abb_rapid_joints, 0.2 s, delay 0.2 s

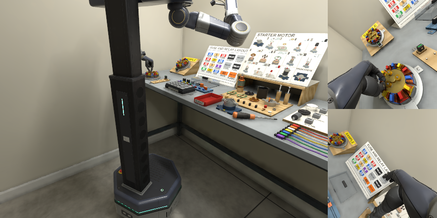R joints 73 77 -49 103 70 -98 17, 463 -373 1237, 0 0 -100, 100 0 0, 96, tips 15 -12 123, 21 106 124, 4 106 125, -13 107 122, -28 104 102. L joints -8 15 37 94 25 -81 -55, 494 268 926, 7 -3 -100, -90 43 -8, 0, tips 12 -43 122, 17 -59 126, 6 -44 75, -10 -40 66, -21 -39 59. Torso joints 701. Base. Camera -860 -659 1267, 79 46 -40, 50 -87 -1
T_ROB_R: MoveAbsJ [72.7,77.0,-48.6,102.9,70.4,-97.7,16.8], vmax, fine, tool0;
T_ROB_R: g_MoveTo 96.0;
T_ROB_R: Set_thumb [15.0,-12.0,123.1];
T_ROB_R: Set_index [21.1,105.6,124.2];
T_ROB_R: Set_middle [4.0,106.3,125.3];
T_ROB_R: Set_ring [-12.5,106.7,121.6];
T_ROB_R: Set_little [-28.1,104.4,102.2];
T_ROB_L: MoveAbsJ [-8.3,14.6,37.5,93.8,24.6,-80.8,-54.5], vmax, fine, tool0;
T_ROB_L: g_MoveTo 0.0;
T_ROB_L: Set_thumb [11.5,-43.3,121.9];
T_ROB_L: Set_index [17.0,-58.5,126.3];
T_ROB_L: Set_middle [6.1,-43.7,74.6];
T_ROB_L: Set_ring [-9.8,-40.4,66.2];
T_ROB_L: Set_little [-21.5,-38.9,59.3];
Set_torso [700.5];
Set_base [0.0,0.0,0.0];

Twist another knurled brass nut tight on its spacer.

T_ROB_L: MoveAbsJ [-16.9,5.8,34.9,104.4,18.8,-74.6,-33.3], vmax, fine, tool0;
T_ROB_L: g_MoveTo 15.3;
T_ROB_L: Set_thumb [15.9,-26.5,125.0];
T_ROB_L: Set_index [15.2,-65.5,125.5];
T_ROB_L: Set_middle [5.8,-43.1,74.7];
T_ROB_L: Set_ring [-9.9,-40.5,66.4];
T_ROB_L: Set_little [-21.3,-38.9,59.3];
Set_base [0.1,-0.1,0.0];
